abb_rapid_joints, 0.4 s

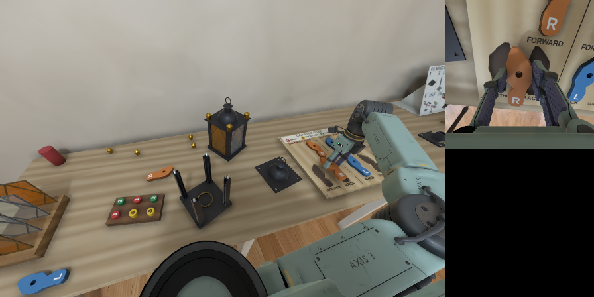R joints 95 96 -90 63 -85 93 -39, 514 -582 70, 0 0 -100, 11 -99 0, 43. Torso joints 599. Base. Camera 235 -22 571, 68 -19 -71, -27 -96 0
MoveAbsJ [95.1,95.7,-89.6,62.6,-85.1,92.9,-38.9], vmax, fine, tool0;
g_MoveTo 42.5;
Set_torso [599.1];
Set_base [0.0,0.0,0.0];

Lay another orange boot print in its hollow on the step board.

MoveAbsJ [91.6,95.2,-90.3,53.6,-85.6,92.8,-44.4], vmax, fine, tool0;
g_MoveTo 33.0;
Set_base [0.0,-0.2,0.0];
